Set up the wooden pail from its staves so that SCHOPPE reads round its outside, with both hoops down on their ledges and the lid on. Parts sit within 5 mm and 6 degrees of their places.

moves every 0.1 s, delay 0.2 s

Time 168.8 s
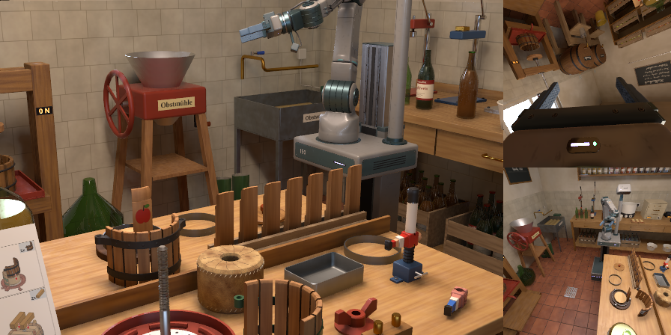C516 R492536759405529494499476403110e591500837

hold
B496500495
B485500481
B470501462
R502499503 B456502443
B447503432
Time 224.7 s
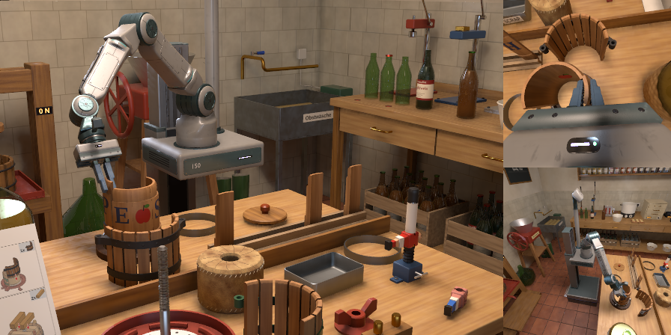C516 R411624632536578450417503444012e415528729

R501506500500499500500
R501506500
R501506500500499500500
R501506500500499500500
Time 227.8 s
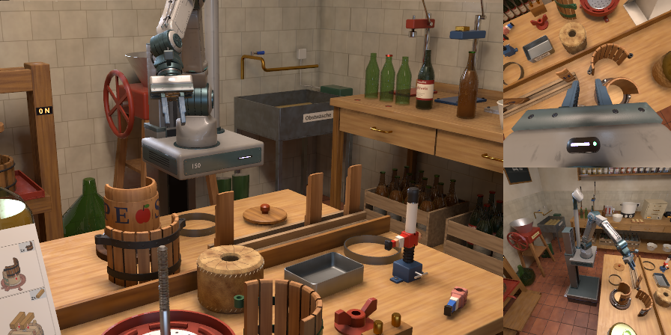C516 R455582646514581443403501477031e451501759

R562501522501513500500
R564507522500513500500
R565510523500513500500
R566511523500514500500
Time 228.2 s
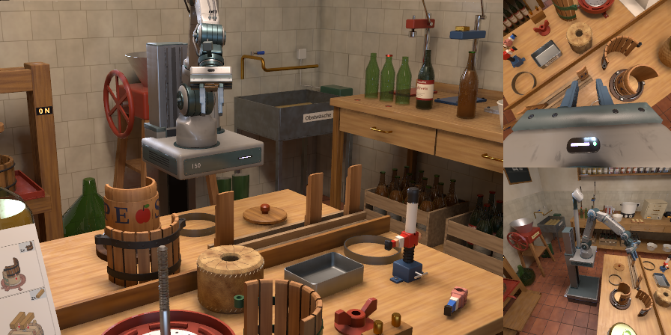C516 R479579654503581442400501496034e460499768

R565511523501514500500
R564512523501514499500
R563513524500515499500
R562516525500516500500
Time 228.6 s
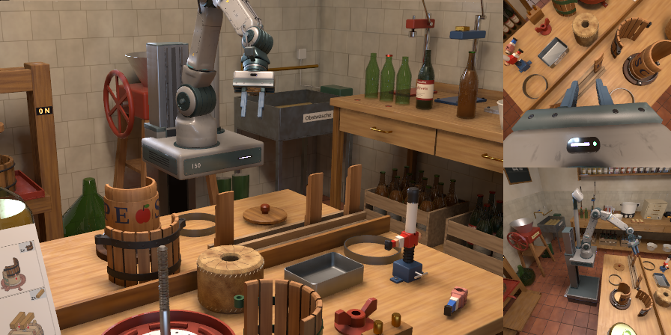C516 R501582662493582443401500512034e471500769

R561519525500517500500
R560522525500517500500
R559524526500518500500
R559526527500519500500
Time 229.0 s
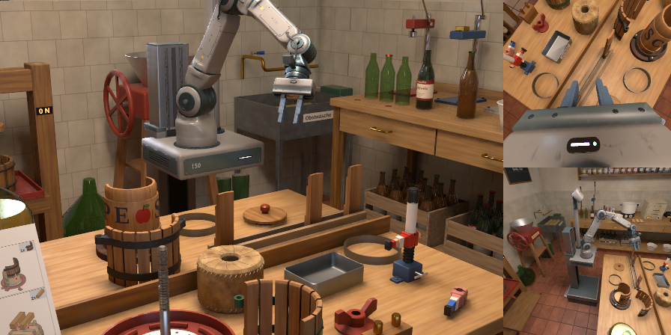C516 R529590673480582446407500536034e487506768

R558527526500520500500
R558527526500519500500
R558526527500519500500
R557526527500518500500
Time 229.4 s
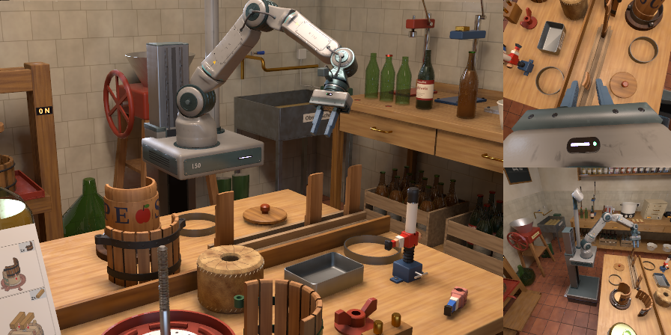C516 R552600684466581453419500559034e508518766

R551526523500517500500
R542526518500515500500
R528523512499511500500
R516520506499507500500
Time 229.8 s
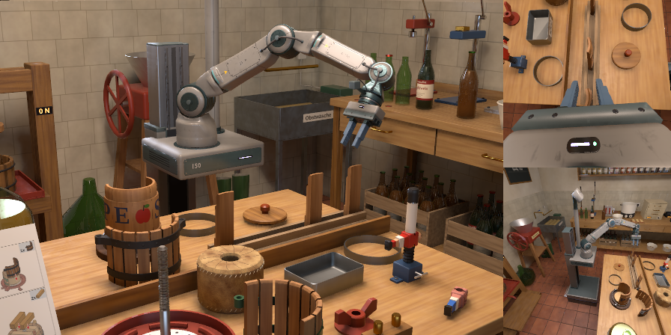C516 R572609693456581462434500575034e527539763

R505513501
R500509498500501499500
R498504498
hold
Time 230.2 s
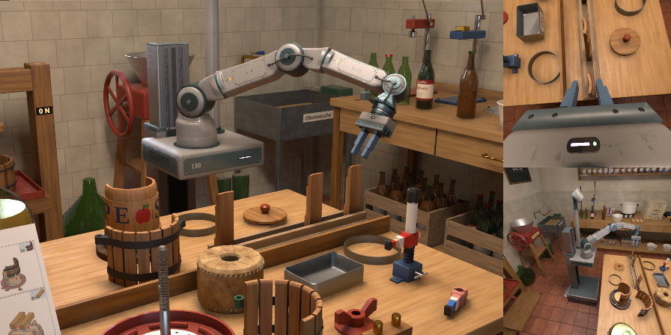C516 R580617696451581466443500582034e534554760

hold
hold
R498503500
R496507500
R494514500501500501500
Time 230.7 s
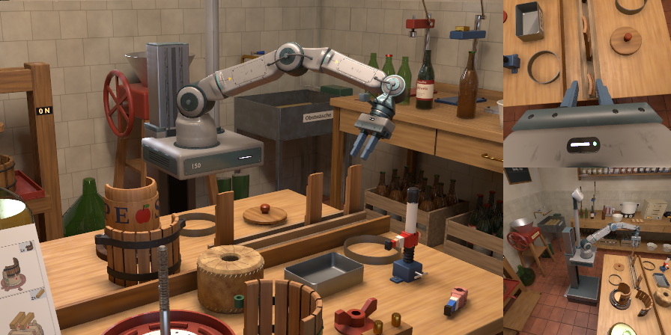C516 R579618696452581466443500582034e534553760

R493519500
R493523499
R494522498
R496517498
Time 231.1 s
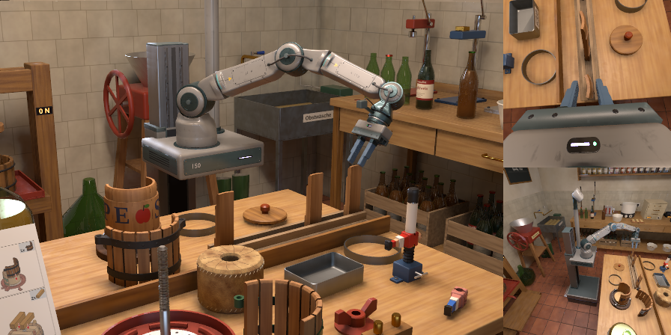C516 R577624696451581467443499582034e534553760

R497511498
R498505499
R499502500
hold
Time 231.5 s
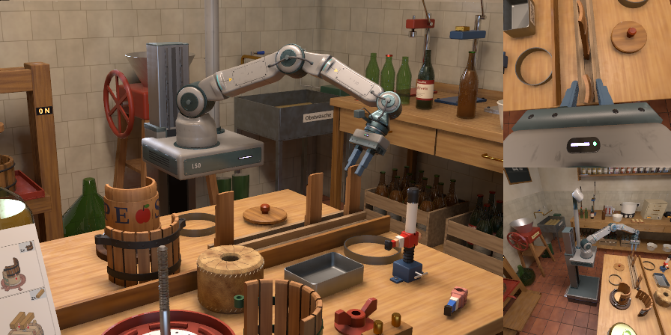C516 R575630695451581467443499582034e535555760

R500500500500500500467
hold
hold
hold
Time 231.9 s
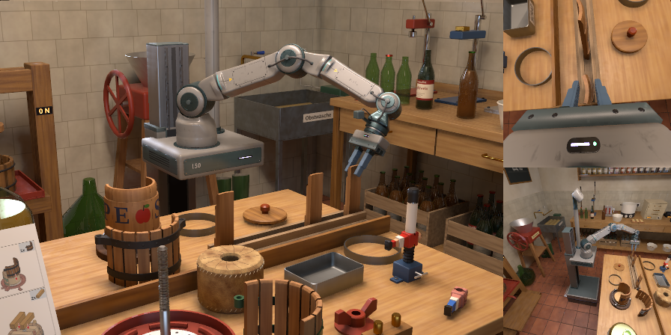C516 R575631695451581467443499582014e535555760

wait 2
R500495500
R500489500
R498479500
R494473499500499500500
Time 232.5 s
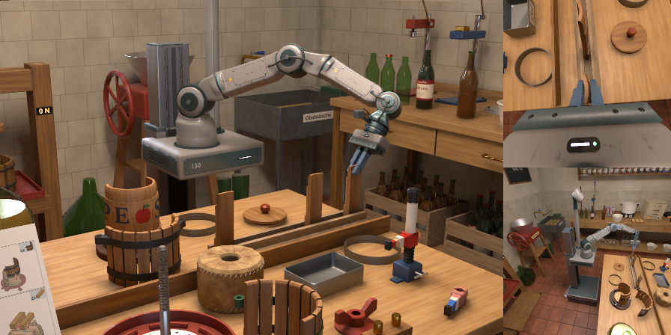C516 R575630695451581467443499582012e535555760

R482469497
R469472494500498500500
R453477491500497500500
R441483489500496500500
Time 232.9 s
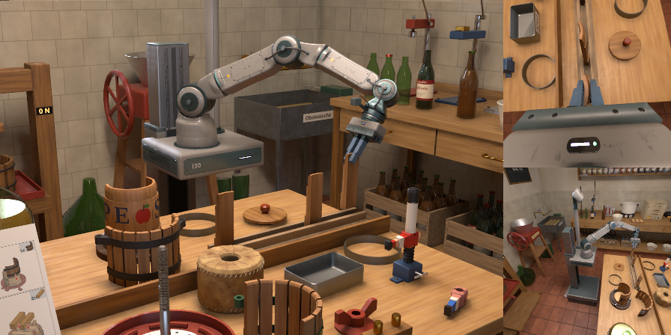C516 R571620694451581467443499582012e532548762

R432488488500496500500
R429490488500495500500
R428490487500495501500
R428490487500495501500
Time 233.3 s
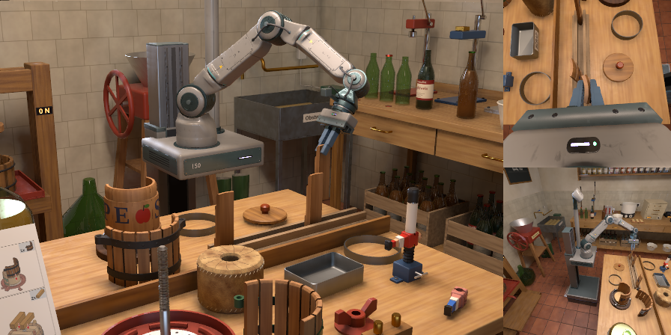C516 R547613690454581464438500578012e520529765

R428490487500496500500
R428491487500496500500
R428490487500496500500
R428491487500495501500
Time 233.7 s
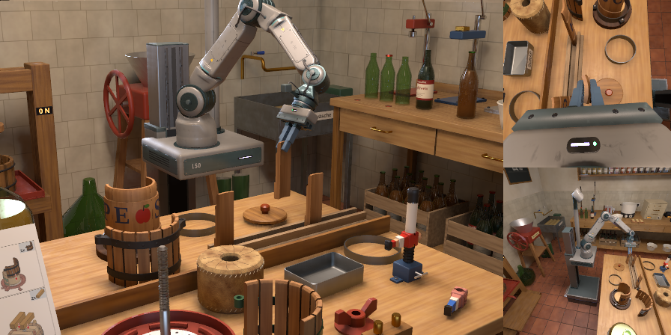C516 R519610685457581460433500574012e504515768

R428491487500495500500
R428493487500495500500
R429494486500495500500
R429496486500495500500
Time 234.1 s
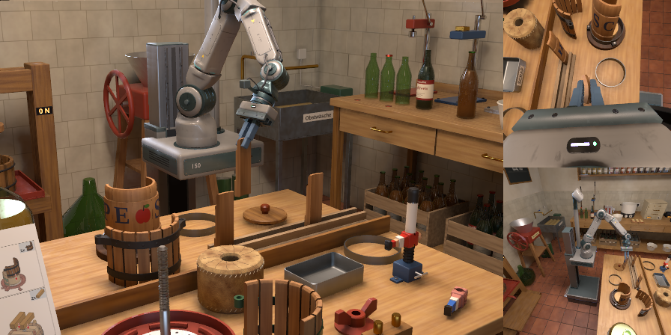C516 R490606679460581458428500569012e489506768

R429497485500494500500
R428497485500494500500
R428498485500494500500
R430498486499494500500
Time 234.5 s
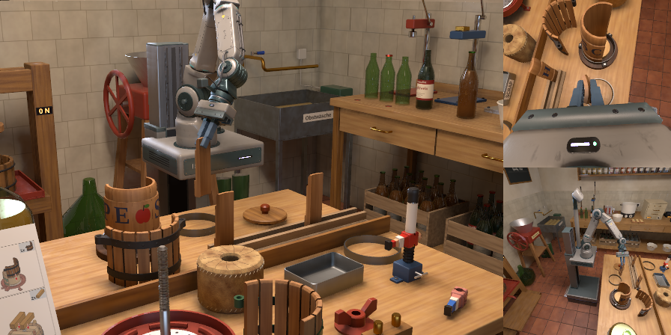C516 R462605673463581455422500563012e476502768

R433498486499494501500
R438499486500494501500
R447502485500492500500
R455505485500490500500
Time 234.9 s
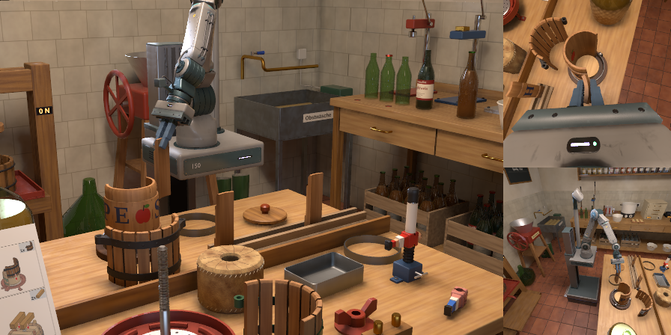C516 R434604668467581451417500556012e466501764

R463507487500489500500
R470509488500489500500e467504486
R474511487500489500500e464506487
R477512485500487500500e460508488
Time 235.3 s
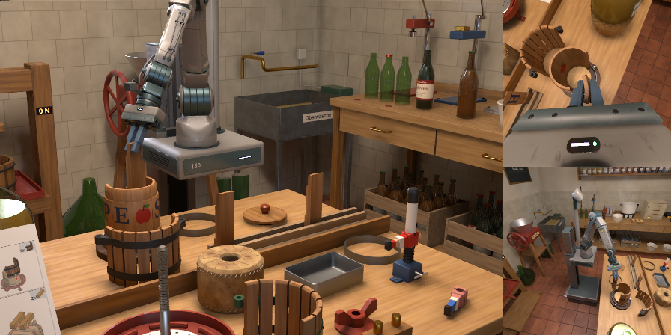C516 R418607662474581447411501545012e454502758

R478514484500486500500
R481516482500486500500
R484518479500487500500
R491517478500491500500
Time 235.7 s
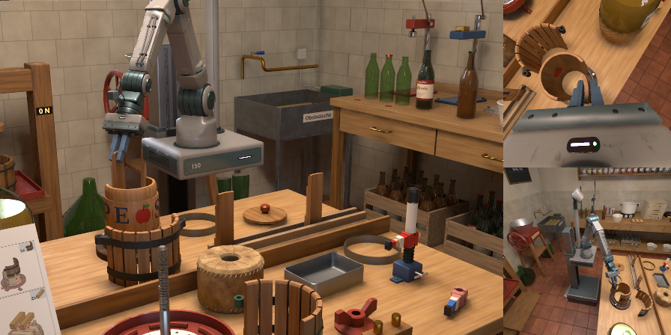C516 R409612656484581444404501529012e438505753

R496515481499495500500
R501510486
R501506492
R501502496
